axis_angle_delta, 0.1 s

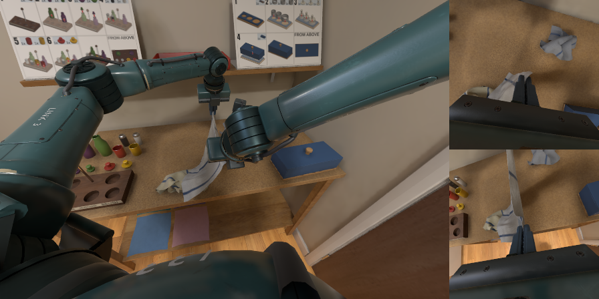R 397 124 285, 51 35 -79, 52 -86 -4, 2. L 629 258 286, 31 22 -93, 51 -86 -3, 2. Base. Head 19 41. Camera 109 27 575, 71 24 -66, 32 -95 0

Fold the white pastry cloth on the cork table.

right position: 0.5 -1.5 -1.2; rotation: -0.85 -0.29 -0.45 2.2; gripper: 0.0
left position: 0.7 -1.3 -1.1; rotation: -0.82 -0.53 -0.24 2.1; gripper: 0.0
base: 0.0 0.0 0.0
